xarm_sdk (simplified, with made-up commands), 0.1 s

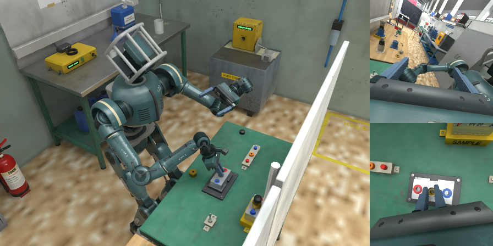R 544 3 932, 42 20 -89, 44 -90 1, 15. L 442 45 1254, -26 -96 -7, -93 22 30, 110. Base. Camera 1034 -831 2007, -50 59 -63, 78 63 -3
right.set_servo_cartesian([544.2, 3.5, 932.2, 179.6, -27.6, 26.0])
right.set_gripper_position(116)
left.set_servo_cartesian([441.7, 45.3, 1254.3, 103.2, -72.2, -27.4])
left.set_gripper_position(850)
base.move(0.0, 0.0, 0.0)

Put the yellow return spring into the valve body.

right.set_servo_cartesian([544.2, 3.5, 932.5, 179.6, -27.6, 26.6])
right.set_gripper_position(209)
base.move(-0.2, 0.1, 0.0)
